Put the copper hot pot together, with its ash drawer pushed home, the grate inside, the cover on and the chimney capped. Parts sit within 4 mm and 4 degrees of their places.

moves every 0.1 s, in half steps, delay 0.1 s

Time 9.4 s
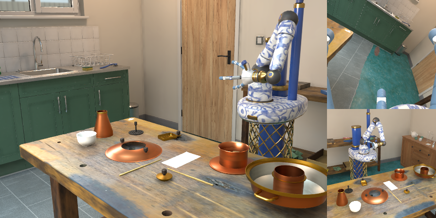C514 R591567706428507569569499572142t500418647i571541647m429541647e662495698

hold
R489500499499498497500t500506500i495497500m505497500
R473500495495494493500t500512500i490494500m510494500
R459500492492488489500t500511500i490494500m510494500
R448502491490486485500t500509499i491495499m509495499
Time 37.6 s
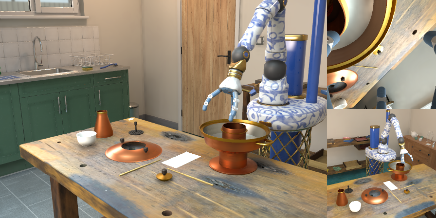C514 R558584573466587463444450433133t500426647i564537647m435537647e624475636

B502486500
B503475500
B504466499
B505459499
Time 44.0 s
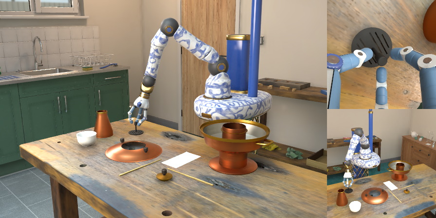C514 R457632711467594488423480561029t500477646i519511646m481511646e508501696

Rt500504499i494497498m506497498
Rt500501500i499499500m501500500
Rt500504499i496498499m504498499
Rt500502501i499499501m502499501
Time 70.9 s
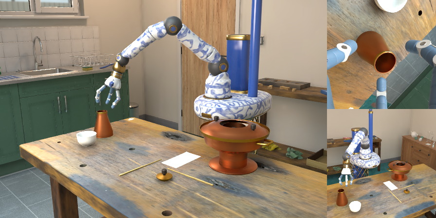C514 R418599695464593489418474551081t500451647i542524647m458524647e512499686

R471524546500510479500
R490516527500506487500
hold
R499500502500500500500
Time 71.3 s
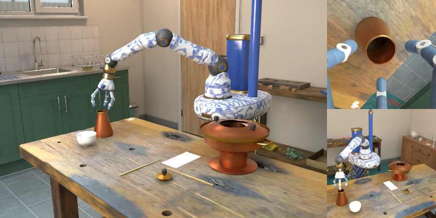C514 R413604704477597492419486557081t500451647i542524647m458524647e500514690

R500500500
hold
hold
hold
R496514500497498501500
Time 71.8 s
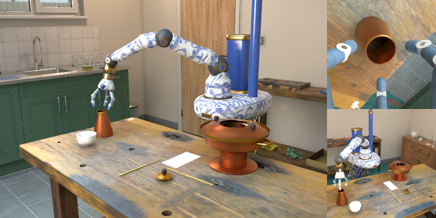C514 R413604704477597491419486557081t500451647i542524647m458524647e500514690

R493528501
R493536501497498501500
R495538497t500503500i498499500m502499500
R496532498t500505500i496498500m504498500
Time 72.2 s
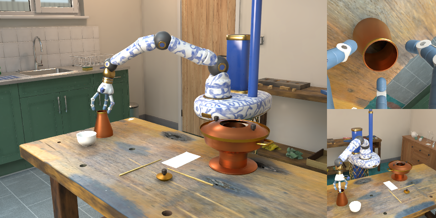C514 R412611704477597489418487556081t500451647i542524647m458524647e499517691

R497526501i496497500
R498514499t500505500i496497500m504498500
Rt500502500i498499500m502499500
Rt500507499i492496499m508495499
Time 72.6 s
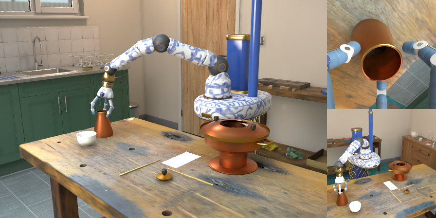C514 R411615703477597489418486556070t500457647i537521647m462522647e497521692

R502500501t500501500i498499500m501499500
Rt500506499i493496499m507496499
R500500500t500504500i497498500m503499500
Rt500505500i496497500m504498500
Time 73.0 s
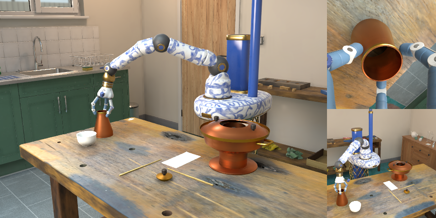C514 R411615703477597489418486556059t500462646i532519647m468518646e497521692

Rt500499500i501500500m504498500
hold
Rt500501500i498499500m500499500
Rt500508499i491495498m506496498
Rt500513497i484491495m513493496
Rt500515496i482490494m517490494
hold
Ri483490494
Rm516491494
hold
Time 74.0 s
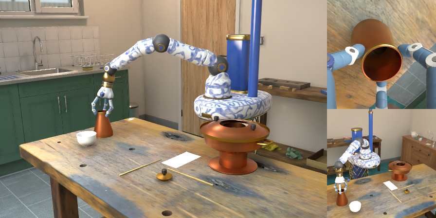C514 R411616703477597489418487556054t500464646i531518647m471517646e497521692

R500496500
R500480500
R505460496500498500500
R528448481500492500500
R553444465500488500500e541434470
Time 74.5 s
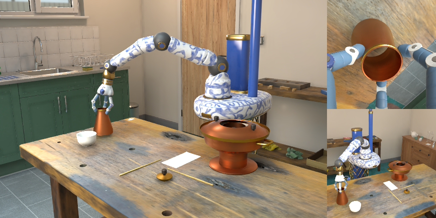C514 R413609702477597489416487553054t500464646i531518646m471517646e500515690

R568444453500486500500
R575450445500484500500
R578454444498484499500
R580456443499484497500
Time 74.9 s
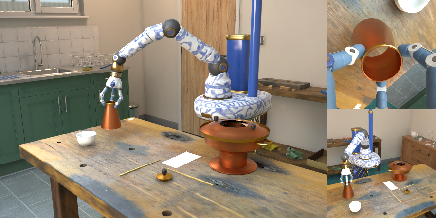C514 R427599692477596486412486545054t500464646i531518646m471517646e509502685

R580458443501484498500
R580458443501484498500
R580460443499484497500
R580462443499484497500
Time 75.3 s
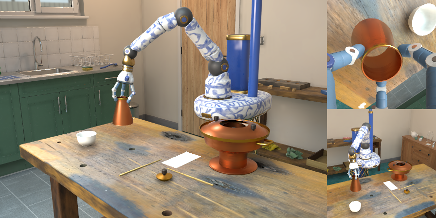C514 R445591680479597484407486534054t500464646i531518646m471517646e525489682

R582462444499484497500
R583462442501486498500
R580462443501486498500
R581464441499484497500
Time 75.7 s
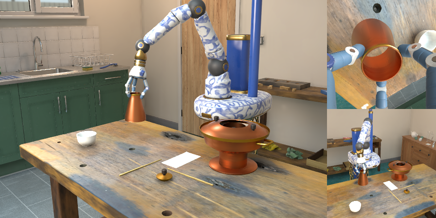C514 R463583667481597482404486523054t500464646i531518646m471517646e541479683

R581464441498484499500
R580466443500484500500
R580466443501484498500
R580466443499484497500
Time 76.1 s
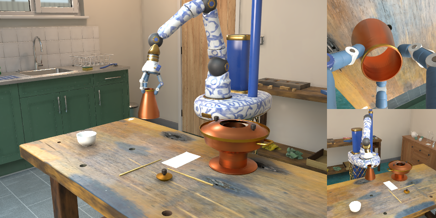C514 R484575653484597480401486510054t500464646i531518646m471517646e558472692

R580468443499484497500
R580468443500484500500i483491494m517492494
R581470441500484500500
R581470441499484497500
